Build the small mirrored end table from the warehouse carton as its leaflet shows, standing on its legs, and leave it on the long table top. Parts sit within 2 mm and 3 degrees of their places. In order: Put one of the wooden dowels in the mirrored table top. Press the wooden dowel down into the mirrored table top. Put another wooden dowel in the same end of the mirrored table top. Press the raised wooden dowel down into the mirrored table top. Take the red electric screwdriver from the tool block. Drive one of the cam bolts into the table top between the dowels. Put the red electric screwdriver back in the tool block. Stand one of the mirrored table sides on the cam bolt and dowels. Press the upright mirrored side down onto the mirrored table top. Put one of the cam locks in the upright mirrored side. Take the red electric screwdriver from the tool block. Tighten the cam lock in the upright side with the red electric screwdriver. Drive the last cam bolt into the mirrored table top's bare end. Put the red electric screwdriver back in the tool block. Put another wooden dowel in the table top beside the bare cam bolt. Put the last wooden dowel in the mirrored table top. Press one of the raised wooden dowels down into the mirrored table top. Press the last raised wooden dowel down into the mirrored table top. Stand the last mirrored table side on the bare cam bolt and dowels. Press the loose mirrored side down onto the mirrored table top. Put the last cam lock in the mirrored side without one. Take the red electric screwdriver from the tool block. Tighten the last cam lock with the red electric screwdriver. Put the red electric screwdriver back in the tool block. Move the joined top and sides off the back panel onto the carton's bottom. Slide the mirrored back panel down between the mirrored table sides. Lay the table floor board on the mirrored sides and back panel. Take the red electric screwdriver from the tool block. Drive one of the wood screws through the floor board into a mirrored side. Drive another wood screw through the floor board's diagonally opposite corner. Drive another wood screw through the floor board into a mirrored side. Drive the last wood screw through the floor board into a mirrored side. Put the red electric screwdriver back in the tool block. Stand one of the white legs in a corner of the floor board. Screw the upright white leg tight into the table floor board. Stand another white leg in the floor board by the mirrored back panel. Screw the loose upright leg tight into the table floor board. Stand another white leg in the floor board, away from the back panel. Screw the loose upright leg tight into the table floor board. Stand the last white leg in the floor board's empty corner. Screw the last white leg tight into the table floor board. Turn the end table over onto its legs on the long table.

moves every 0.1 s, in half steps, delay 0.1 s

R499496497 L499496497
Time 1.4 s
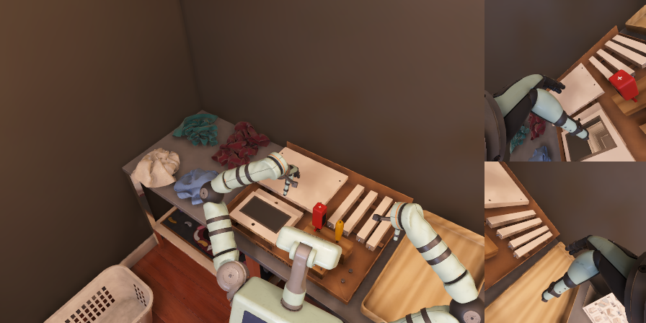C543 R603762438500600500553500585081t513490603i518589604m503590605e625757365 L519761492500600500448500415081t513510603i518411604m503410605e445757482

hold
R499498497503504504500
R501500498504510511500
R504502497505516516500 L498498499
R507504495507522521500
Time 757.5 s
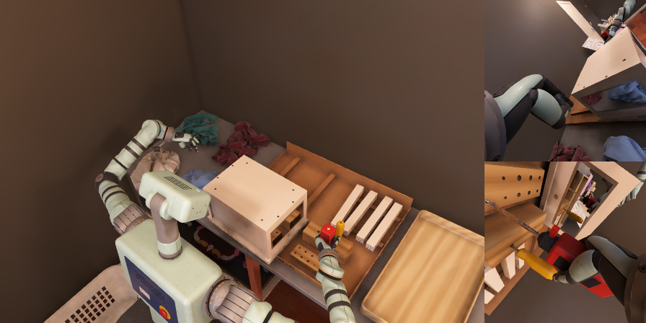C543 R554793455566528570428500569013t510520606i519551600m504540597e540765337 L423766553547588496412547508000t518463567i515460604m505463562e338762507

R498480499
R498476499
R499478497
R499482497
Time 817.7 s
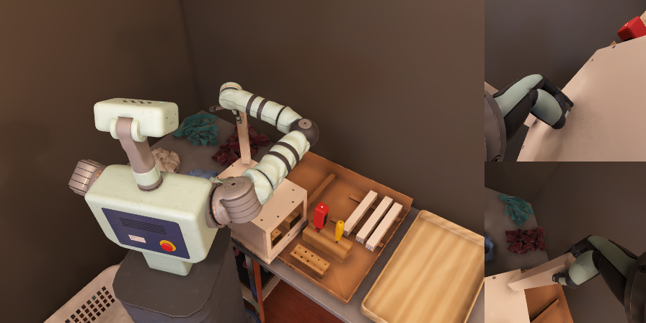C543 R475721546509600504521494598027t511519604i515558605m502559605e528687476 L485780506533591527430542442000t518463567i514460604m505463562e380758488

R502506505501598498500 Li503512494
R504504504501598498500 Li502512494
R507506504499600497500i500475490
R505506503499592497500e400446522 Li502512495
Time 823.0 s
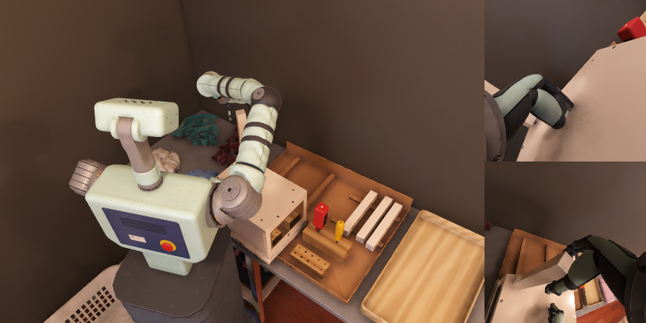C543 R476719546501600500595499531067t512499605i518579606m503579605e500662484 L485780506533591526430542442000t518463567i515461604m505463562e380759488

R501498498499404502500
R501498498500396500500 Li503512494
R503498499500394500500
R502498501500394500500
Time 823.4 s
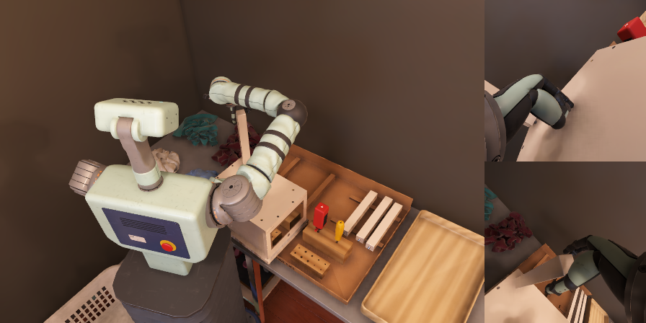C543 R475719546501600500551500586067t512499605i518579606m503579605e519671479 L485780506533591526430542442000t518463567i515461604m505463562e380759488

R500500500499394502500
R500500500499394502500
R500498500499394502500
R500498500499392502500e504558500
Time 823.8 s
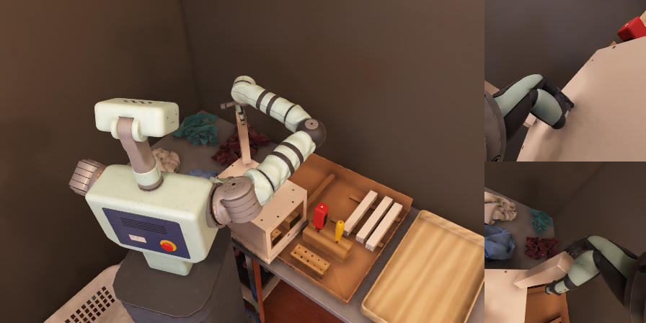C543 R476719546501600499473501596067t512499605i518579606m503579605e532684472 L485780506533591526430542442000t518463567i515462604m505463562e380758488

R499498502501394503500
R497498501501394503500
R497500501499394502500
R497498501500394500500
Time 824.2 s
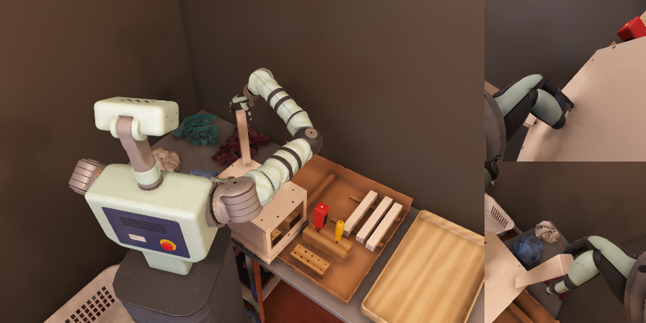C543 R476719546501600500411500546067t512499605i518579606m503579605e530694474 L485780507533591527430542442000t518463567i515462604m505463562e380758488

R496498500500404500500
R496498498498418499500
R498498499499446497500
hold
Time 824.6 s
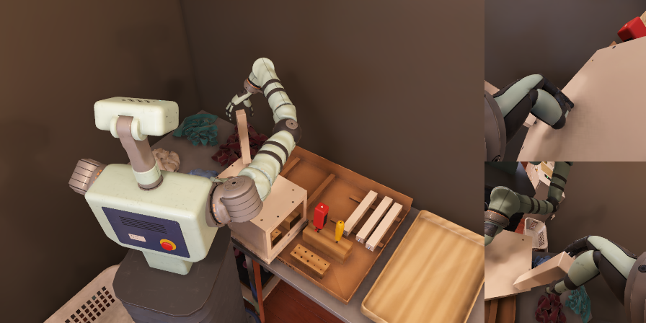C543 R476719546499600500402499481067t512499605i518579606m503579605e515693484 L485780507533591526430542442000t518463567i515462604m505463562e380758488

R501498498499496497500
hold
hold
hold
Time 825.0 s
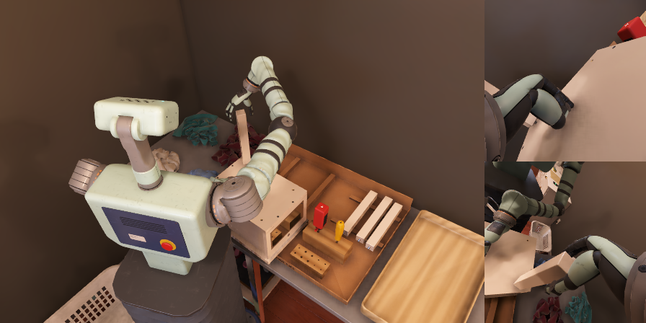C543 R476719546500600500403500476067t512499605i518579606m503579605e512691486 L485780506533591526430542442000t518463567i515462604m505463562e380758488

hold
hold
R498498499
R496498500
hold
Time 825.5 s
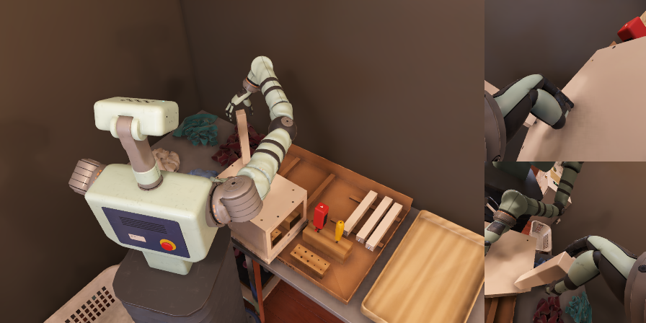C543 R476719546501600500403500477067t512499605i518579606m503579605e512691486 L485780506533591526430542442000t518463567i515462604m505463562e380758488

hold
Rm500499500
Rt500504500i500497500m500495500
hold
Rt500504500i500497500m500495500
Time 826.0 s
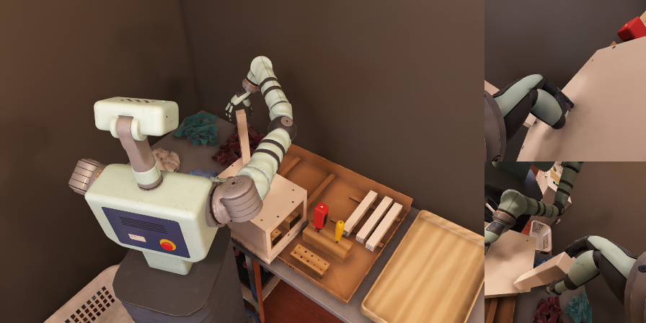C543 R475719546501600500403501477064t512501605i518578606m503576605e512691486 L485780506533591526430542442000t518463567i515462604m505463562e380758488

Rt500504500i500497500m500495500
Rt500504500i500497500m500495500
Rt500504500i500497500m500495500
Rt500504500i500497500m500495500
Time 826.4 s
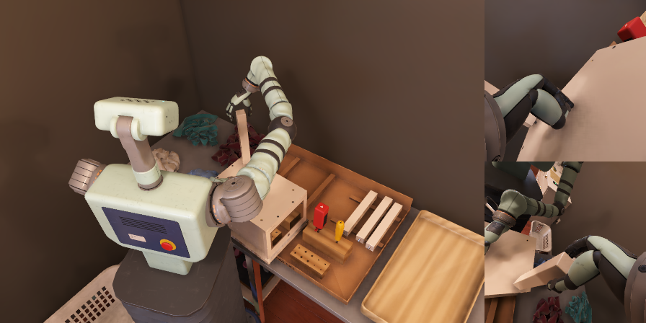C543 R475719546501600500403501477054t513505605i518574606m503570605e512691486 L485780506533591526430542442000t518463567i515462604m505463562e380758488

Rt500504500i500496500m500495500
Rt500504500m500495500
Rt500504500i500496500m500495500
Rt500504500i500496500m500495500
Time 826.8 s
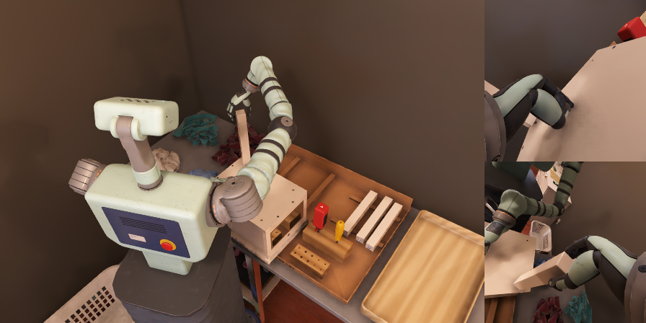C543 R475719546501600500403501477045t513510605i518570606m503564605e512691486 L485780506533591526430542442000t518463567i515462604m505463562e380758488

Rt500504500i500496500m500495500
Rt500504500i500495500m500495500
Rt500504500i500495500m500495500
Rt500505500i500494500m500494500
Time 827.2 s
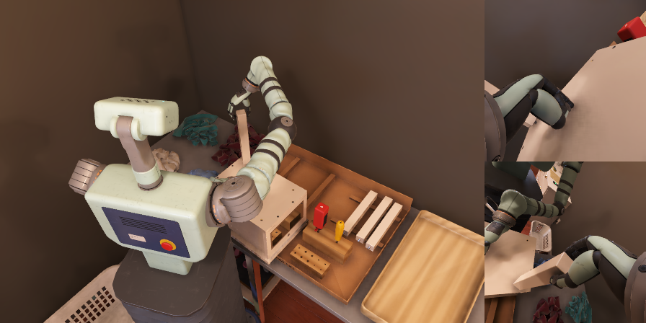C543 R475719546501600500403501477035t513514605i517564606m503558606e512691486 L485780506533591526430542442000t518463567i515462604m505463562e380758488

Rt500500499i500494500m500500499
Ri500494499m500500499
Ri500493499
Rt500502500i500498500
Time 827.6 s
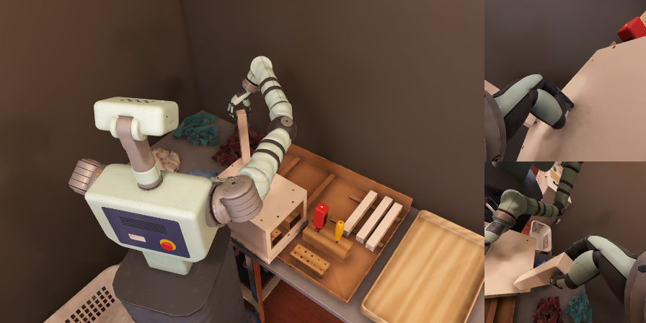C543 R475719546501600500403501477032t513513604i517558605m503558605e512691486 L485780506533591526430542442000t518463567i515462604m505463562e380758488

Rt501513499i500494499m500496499
Rt502524495i500488496m500493498
Rt502528492i499483494m501491497
hold
Rt502527492i499481494m501490497
hold
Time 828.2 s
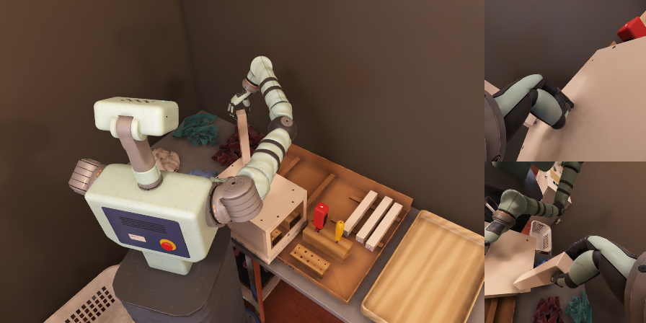C543 R475719546501600500403500477028t513516604i517557605m504557605e512691486 L485780506533591526430542442000t518463567i515462604m505463562e380758488

hold
hold
hold
hold
hold
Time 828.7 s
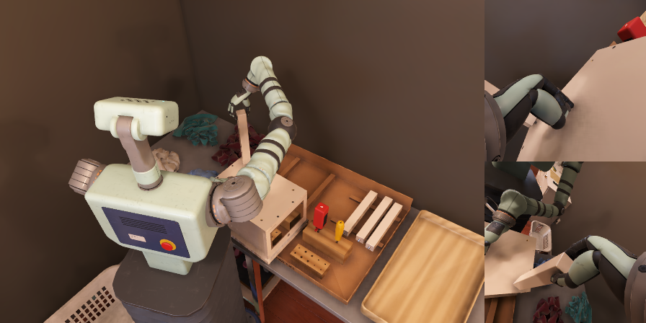C543 R475719546500600500403500477028t513516604i517557605m504557605e512691486 L485780506533591526430542442000t518463567i515462604m505463562e380758488

hold
R501498498500502500500
R501498498500532500500
R500498500500572500500
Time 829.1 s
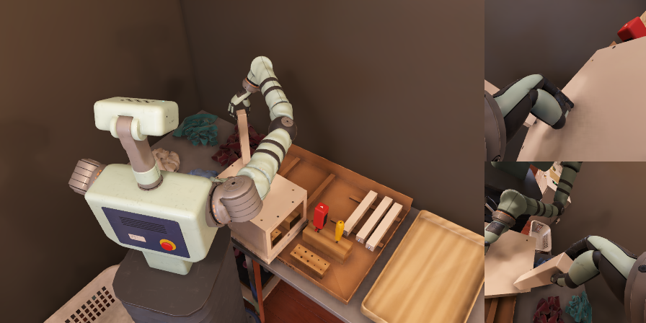C543 R475719546501600500402500481028t513516604i517557605m504557605e512691486 L485780506533591526430542442000t518463567i515462604m505463562e380758488

R501498498502596501500
R502498496502604501500
R501498498502604501500
R498498499502602501500
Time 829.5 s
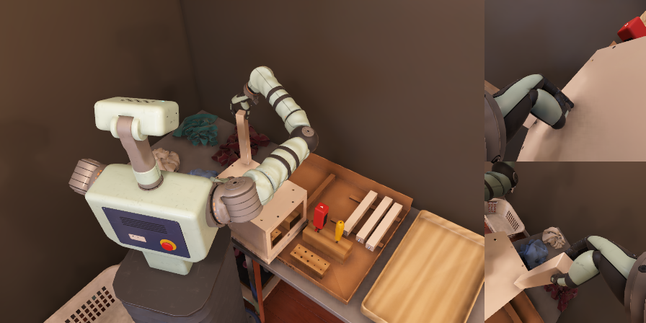C543 R476719546501600500413501550028t512516604i517556605m504557605e527694476 L485780506533591527430542442000t518463567i515462604m505463562e380758488

R497498501502602501500
R498498499502604501500
R498498499502604501500
R498498499500604500500
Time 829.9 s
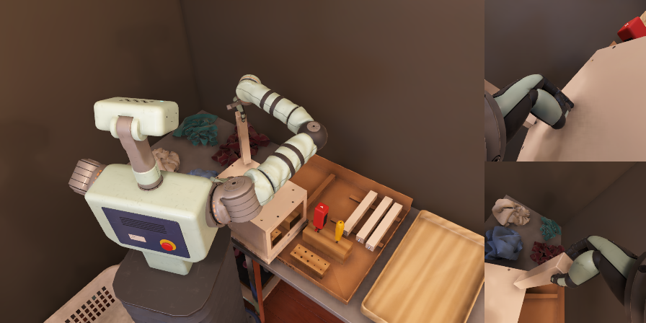C543 R476719546500600500483500599028t512516604i517556605m504557605e532683471 L485780506533591527430542442000t518463567i515462604m505463562e380758488

R500498500500604500500
R499498502501604498500
R497498501501604498500
R498498499501604498500t504528491i500482494
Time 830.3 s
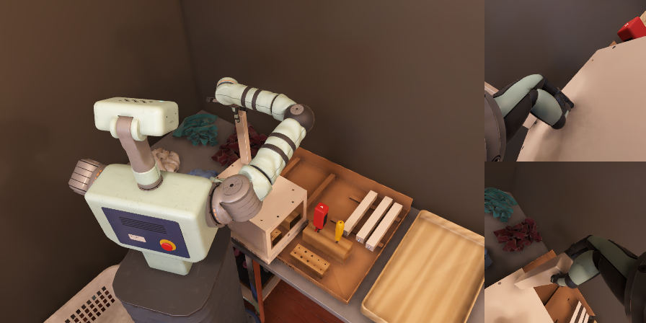C543 R476719546500600500549501587028t512516604i517556605m504557605e524674477 L485780506533591527430542442000t518463567i515462604m505463562e380758488

R500498500501604498500
R500498500499602497500
R498496499499572497500
R498496499501532498500
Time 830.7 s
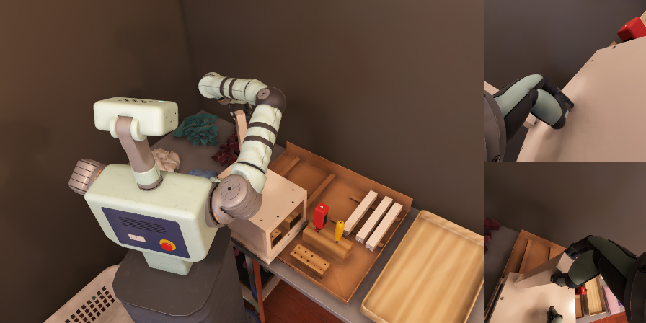C543 R475719546500600500595500530028t513516604i518556606m504557605e504662484 L485780506533591526430542442000t518463567i515462604m505463562e380758488

hold
hold
hold
hold
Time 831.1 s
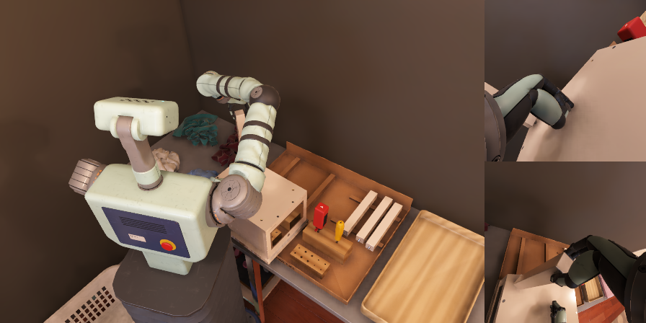C543 R476719546500600500597500523028t513516604i518557606m504557605e499660484 L485780506533591526430542442000t518463567i515462604m505463562e380758488

Rt503525493i499484495
Rt501512498i499493498m500496499
Rt500499500i500501500m500501500
hold
Rt500499500i500501500m500502500
Rt500498500i500502500m500502500
Rt500497500i500503500m500504500
Rt500493499i500511499m500509499
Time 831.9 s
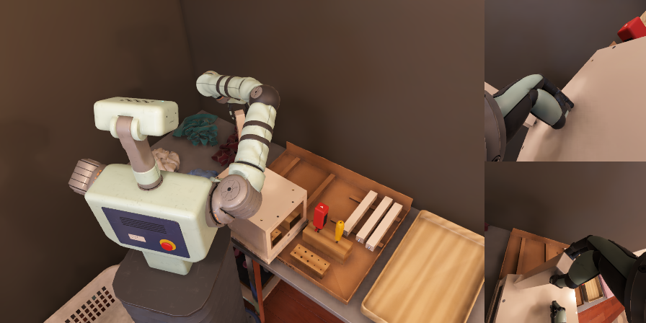C543 R475719546500600500597500523034t513513605i518560606m504560606e499660484 L485780506533591526430542442000t518463567i515462604m505463562e380758488

Rt500489499i500515499m500513499
Rt500491500m499513500
Ri499507500
hold
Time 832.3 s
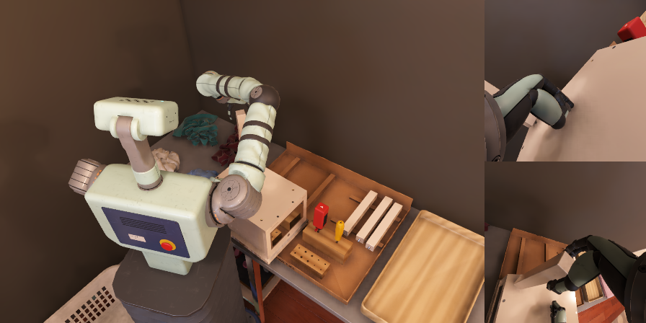C543 R475719546500600500597500523058t513503604i518574605m504574605e499660484 L485780506533591526430542442000t518463567i515462604m505463562e380758488

Rm500501500
Rt500501500
Rt500501500
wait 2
R502494501
R502492501497498501500
R502492501
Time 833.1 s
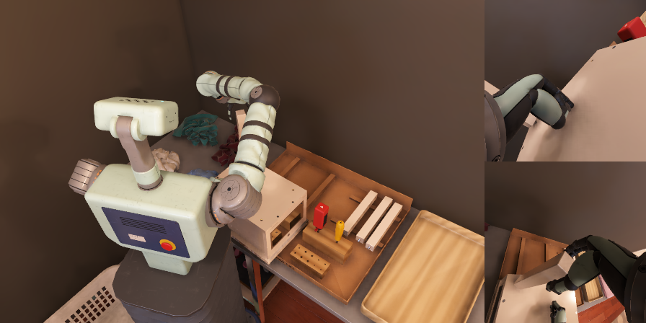C543 R476718546500600500597500523061t513503604i517576605m503576605e499660484 L485780506533591526430542442000t518463567i515462604m505463562e380758488

hold
hold
hold
hold
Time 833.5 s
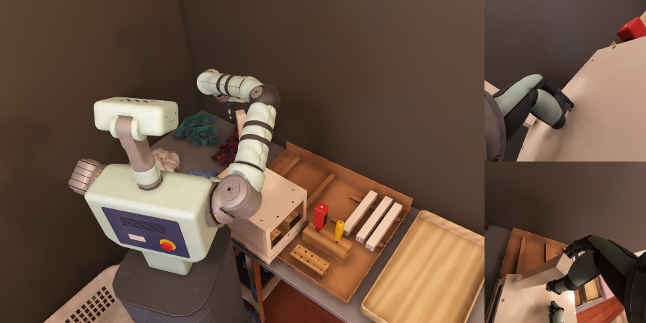C543 R476718546500600499597500524061t513503604i517576605m503576605e499660484 L485780506533591526430542442000t518463567i515462604m505463562e380758488

R509494500502500501500
R517490502
R519492503
R518496504501500498500
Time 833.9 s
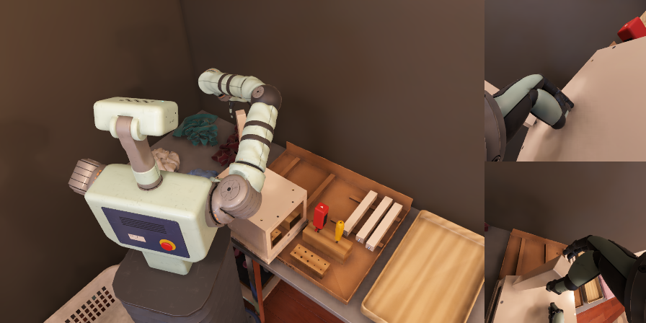C543 R477717546500600500597500524061t513503604i517576605m503576605e501660484 L485780506533591526430542442000t518463567i515462604m505463562e380758488

R516498504
R512498504
R506498510500496500500
R503498517500492500500
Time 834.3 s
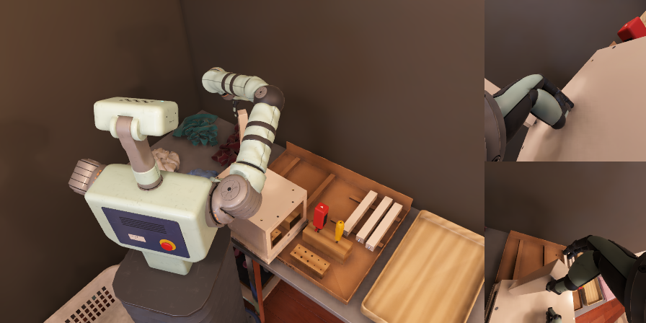C543 R481716547500600500597500524061t513502604i517576605m503576605e503660483 L485780506533591526430542442000t518463567i515462604m505463562e380758488

R505498521500492500500 Li502512494
R511498519500492500500e507522504
R515500514502490501500e515520501
R520500510502490501500t500502500
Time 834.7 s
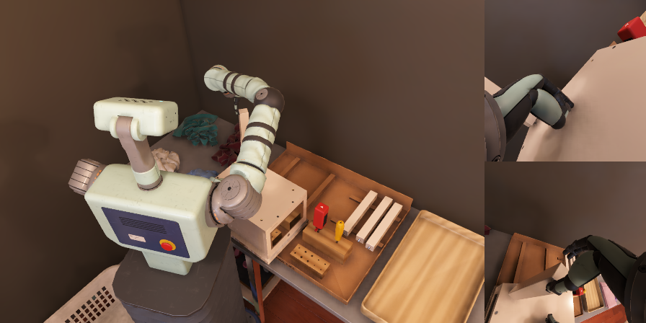C543 R482717552500600500595500531062t512501604i517576605m504576605e504665484 L484780507533591526430542442000t518463567i515461604m505463562e380759488

R521496504500490500500
R522498495500488500500t500503501
R519498489500488500500t500504501 Li502512494
R513498482500490500500
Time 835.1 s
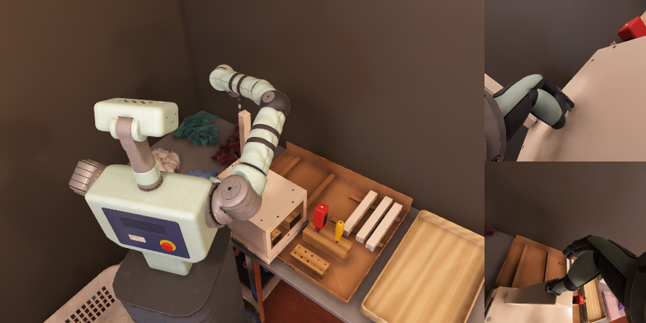C543 R486717553500600500593500538062t514501604i517576605m504576605e508665483 L484780507533591526430542442000t518463567i516461604m505463562e380759488

R506500479500488500500t498503500
R496500476500488500500t497501500
R486498479500488500500t496499499
R474498485500486500500
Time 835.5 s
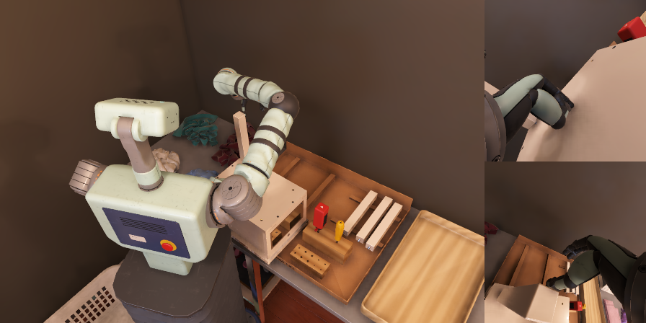C543 R488717549500600501589500545057t514507605i517576605m504576605e513664480 L485780507533591526430542442000t518463567i515462604m505463562e380759488

R468498497500486500500t498496499
R466498510500486500500t500495499
R471500522500486500500
R480500532500486500500t503496500
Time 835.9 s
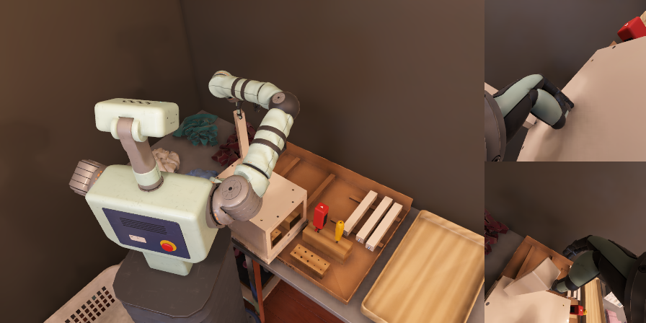C543 R482717548500600501584499555059t509505604i517576605m504576605e513665480 L485780506533591527430542442000t518463567i515462604m505463562e380759488

R496498536500488500500
R510498534500488500500t505500501
R523500525500486500500
R531500513502486501500t502504501
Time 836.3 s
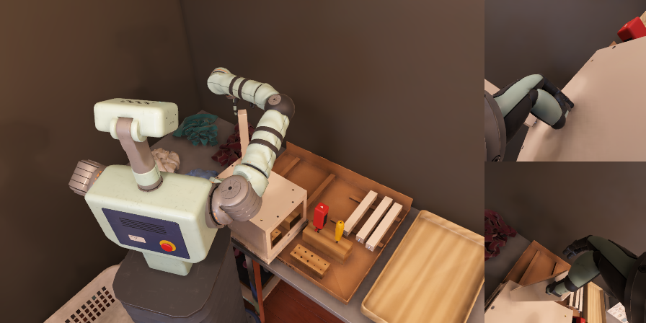C543 R480717555500600500578500563065t512499604i517576605m504576605e510668483 L485780506533591526430542442000t518463567i515462604m505463562e380759488

R531498495502486501500
R527498482500484500500t498505500
R514498471500484500500t495503500
R500498464500486500500t494501499
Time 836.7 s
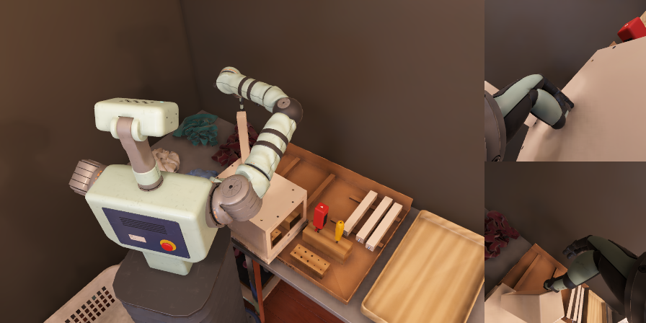C543 R486717555500600500569500572058t517505605i517576605m504576605e519670479 L485780507533591526430542442000t518463567i515462604m505463562e380759488

R483498467500486500500t495498499
R469498478500486500500t498496499
R461498494500486500500t500495500
R460498509500486500500t501495500
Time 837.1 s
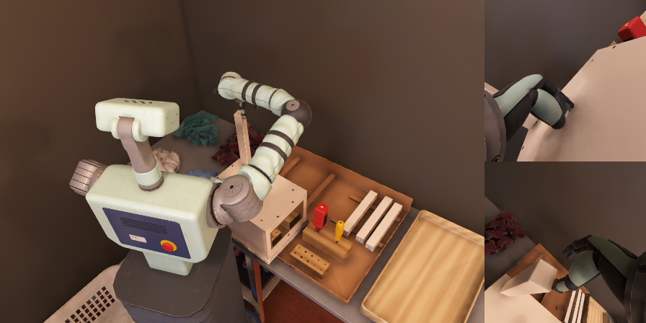C543 R482717549500600501561499579058t509506604i517576605m504576605e521670477 L485780506533591527430542442000t518463567i515462604m505463562e380759488

R465500525500486500500t503496500
R478500536500486500500t504499500
R497498538500486500500t505501501
R511500537500486500500t504503501
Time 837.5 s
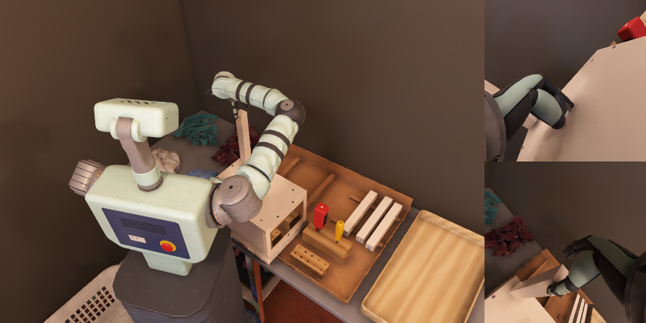C543 R476717553500600501553499585064t511499604i517576605m504576605e517672480 L485780506533591526430542442000t518463567i515462604m505463562e380759488

R525500526500486500500
R533498510502486501500t499505500
R535498493502486501500t497504500
R530498479500486500500t495503500
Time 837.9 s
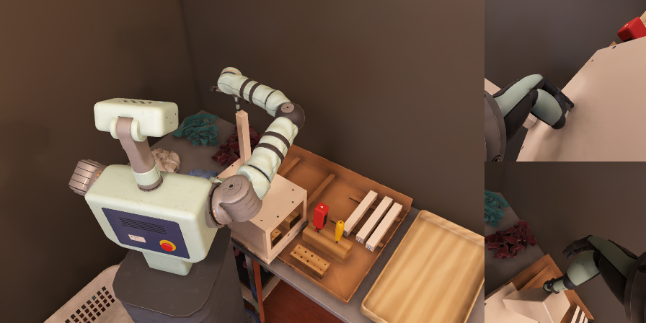C543 R480717559500600500544500590061t518502605i517576605m504576605e519676481 L485780506533591526430542442000t518463567i515462604m505463562e380759488

R517500466500486500500t494499500
R500500460500486500500t495496500
R479498465500486500500t497494499
R465498476500486500500t500494499
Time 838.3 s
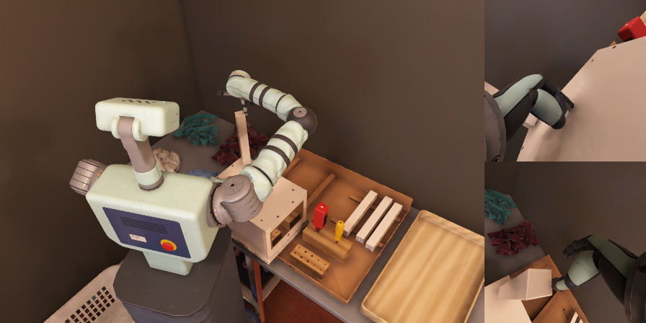C543 R484717553500600500534500594056t511507605i517576605m504576605e526676475 L485780507533591526430542442000t518463567i515463603m505463562e380759488

R459498493500486500500
R458500508500486500500t503497500
R466500523498486499500t504499500
R477498533498486499500t505501501
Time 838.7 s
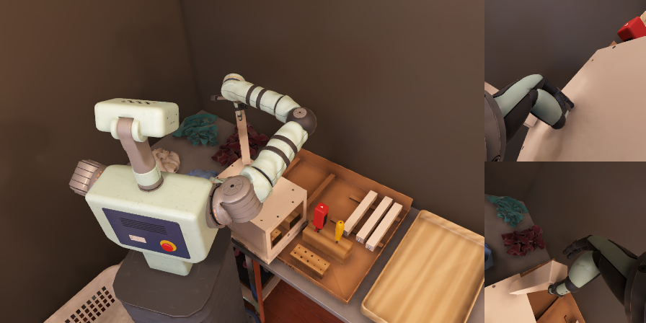C543 R476717551500600501523499597063t509500604i517576605m504576605e525677476 L485780506533591527430542442000t518463567i515462604m505463562e380759488

R493498537500486500500t504503501
R511500537502486501500
R525500526502486501500t500506501
R535498511502486501500t497505500
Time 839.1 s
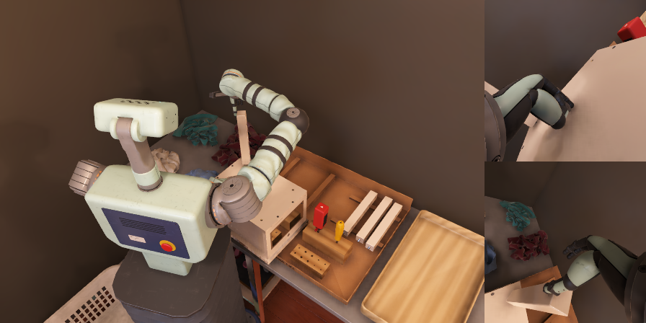C543 R474718559500600500511500599063t517500605i517576605m504576605e521680480 L485780506533591526430542442000t518463567i515462604m505463562e380759488

R536498491502486501500t495503500
R530498475500486500500t493500499
R517500466500484500500t494496499
R503500463500486500500t497494499
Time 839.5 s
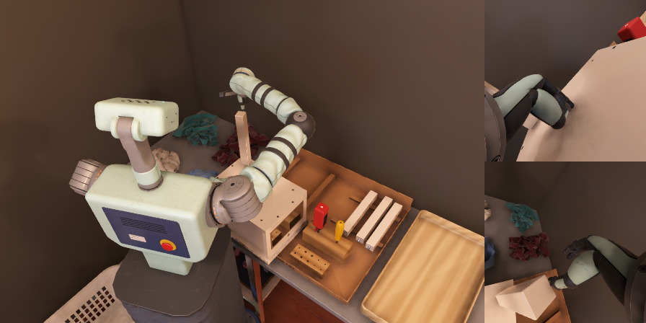C543 R480718557500600500501500600054t512509605i517576605m504576605e528682475 L485780507533591526430542442000t518463567i515463603m505463562e380759488

R496498476t500493500
R495498491500498500500t501494500
hold
Rt502497500
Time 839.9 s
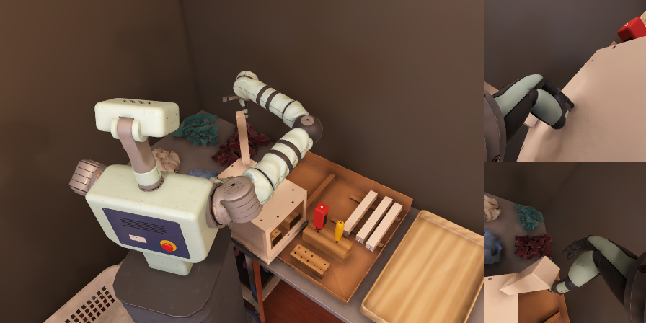C543 R480718553500600501496499600061t510503604i517576605m504576605e530682473 L485780506533591526430542442000t518463567i515462604m505463562e380759488

Rt503499500
hold
Rt504500500
hold
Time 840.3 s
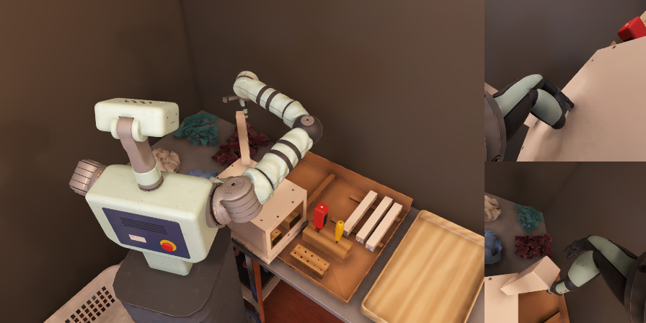C543 R480718553500600500496500600062t511501604i517576605m504576605e530682473 L485780506533591526430542442000t518463567i515462604m505463562e380759488

Rt503501500
Rt503501500
Rt503502500
R496496498
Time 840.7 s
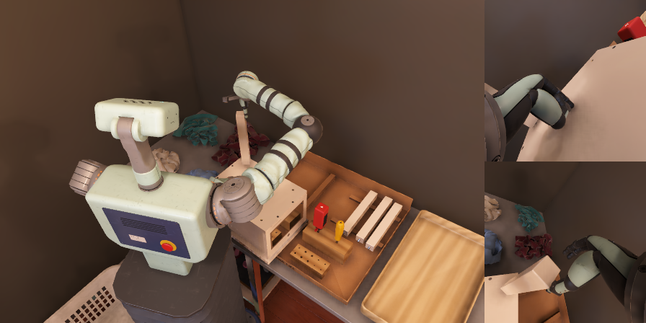C543 R480718553500600500496500600062t512501604i517576605m504576605e530682473 L485780506533591526430542442000t518463567i515462604m505463562e380759488

R483496489500498500500
R470498480500494500500
R462498488500492500500t504502501 Li502511494
R458498504500492500500
